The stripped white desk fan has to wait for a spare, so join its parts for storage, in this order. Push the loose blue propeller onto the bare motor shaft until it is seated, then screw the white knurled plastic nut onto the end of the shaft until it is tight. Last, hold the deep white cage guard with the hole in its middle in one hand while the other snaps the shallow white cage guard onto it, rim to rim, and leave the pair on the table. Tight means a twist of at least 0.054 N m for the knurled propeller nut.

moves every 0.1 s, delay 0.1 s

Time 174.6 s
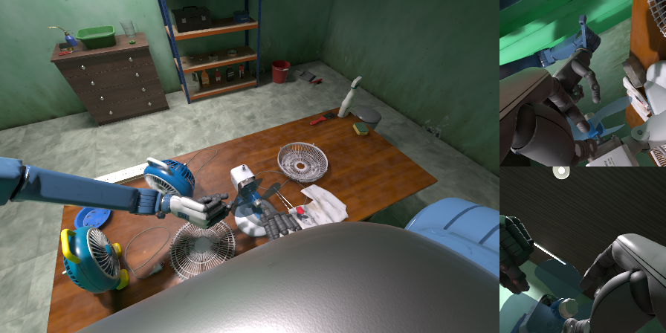C550 R513665338455500589500400500034t521528676i521605678m509562605r486557593l470555585e628638245 L479662351575522563437495577003t522451676i522416679m509438605r486443594l470445585e363553297

R506499487 L472482476
L471480475e477480476
L475480478500501499500e479485476
L480484483e481490477
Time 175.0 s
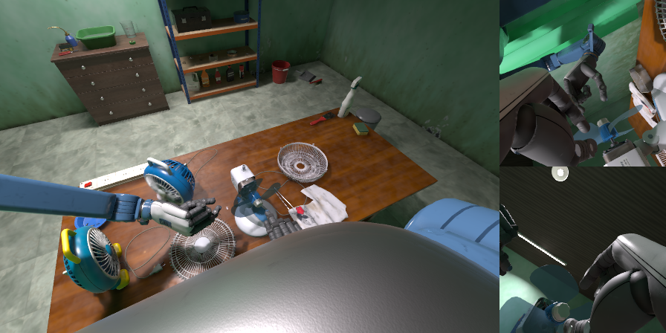C550 R516665333455500589500400500034t521528676i521605678m509562605r486557593l470555585e631635244 L467656342575522563437495577003t522451676i522416679m509438605r486443594l470445585e354546288

L489491490
hold
hold
hold
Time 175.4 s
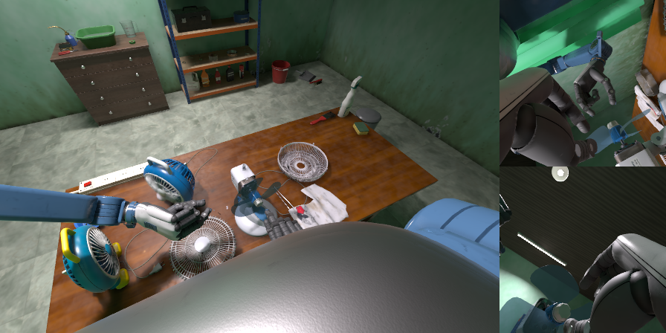C550 R516664334455500589500400500034t521528676i521605678m509562605r486557593l470555585e632635244 L462650337575522562437495577003t522451676i522416679m509438605r486443594l470445585e349542282

hold
hold
R500500499
hold
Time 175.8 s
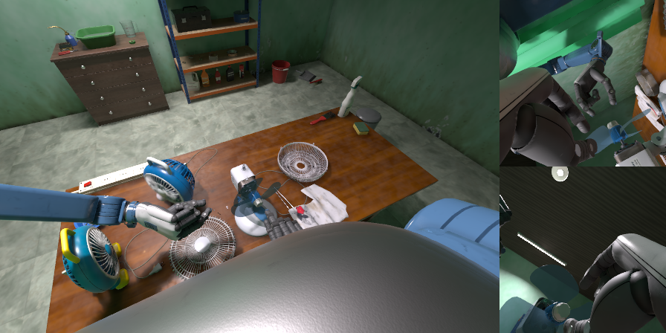C550 R516664333455500589500400500034t521528676i521605678m509562605r486557593l470555585e631635244 L462650337575522562437495578003t522451676i522416679m509438605r486443594l470445585e349542282

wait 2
Lt506498500i499493501m499501502
Lt538482495i497460501m498497525r500501507l500500501
Lt563458478i501423490m496462563r498490545l499500520
Lt563436456i508403469m496388562r491433575l490468557
